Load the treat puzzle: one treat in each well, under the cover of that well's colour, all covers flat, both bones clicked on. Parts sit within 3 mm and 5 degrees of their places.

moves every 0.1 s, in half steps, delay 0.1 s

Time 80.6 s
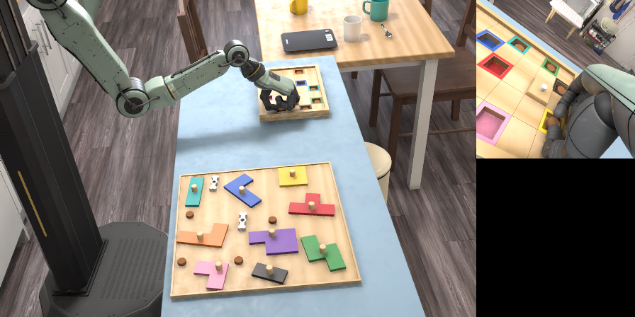C538 R509758638503600500600497495004t522538629i524570631m508552585r487549576e396720613

Rt500498500i500502500
Rt500496500i499507500m500500502r500500502
Rt500494501i499509500m500500503r500500503
Rt500496500r500500503
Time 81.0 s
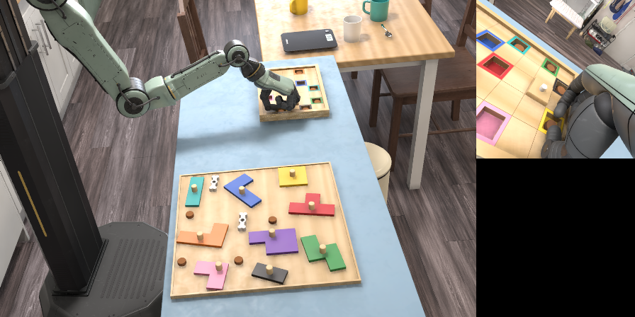C538 R509758638503600500600497495010t522534628i524575631m508552586r487549577e396720613

Rt500499500m500500503r500500502
Rt500501500
Rr500500501
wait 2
R500482500
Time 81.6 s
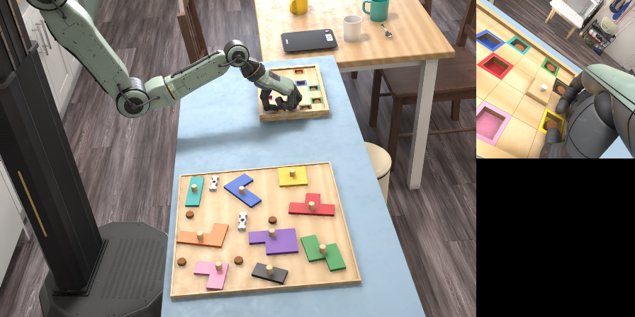C538 R509758638503600500600497495014t522533629i523580631m508552589r487549580e396720613

R500462496
R498448474500502500500
R494444450500504502500
R492456428500506502500
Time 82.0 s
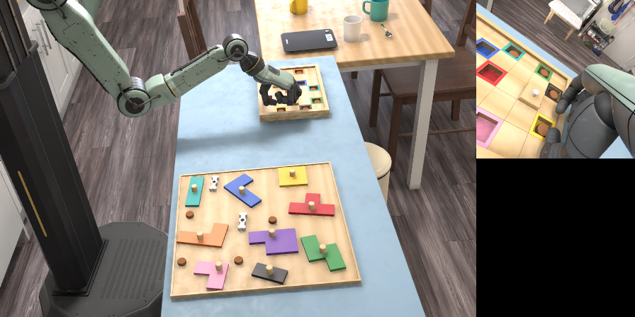C538 R509749635503600500600497494014t522533629i523580631m508552589r487549580e397719612

R490472413500508500500
R489488403500508500500
R489494399500508502500
R489498397500508502500
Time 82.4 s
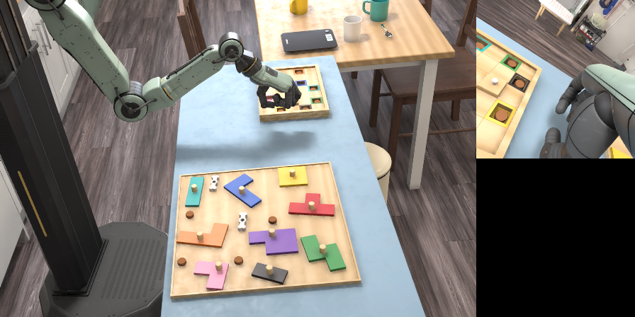C538 R507743615503600500599497489014t522533629i523580631m508552589r487549580e395720605

R489500399500508500500
R489502399498508500500
R489500397498508500500
R489500397498510500500
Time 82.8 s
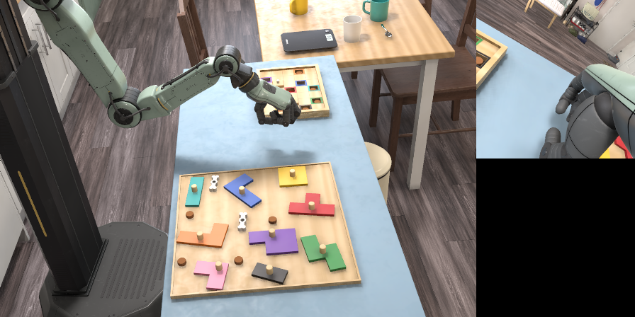C538 R504743588502600500598498482014t522533629i523580631m508552589r487549580e394721599

R489500399498510500500
R489500397500508500500
R489498397500508500500
R489500397498508500500
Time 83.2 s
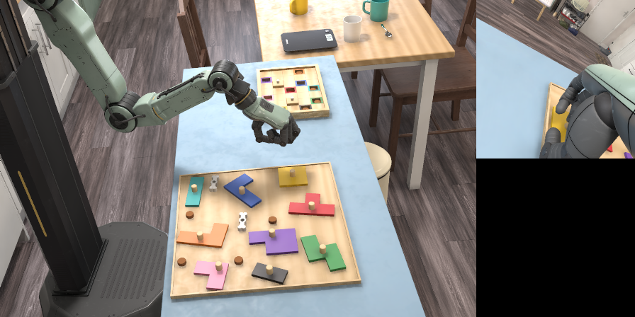C538 R502743568502600500597498476014t522533629i523580631m508552589r487549580e395720592

R489500399498508500500
R489498399498510500500
R489500397498510500500
R489502399500508500500
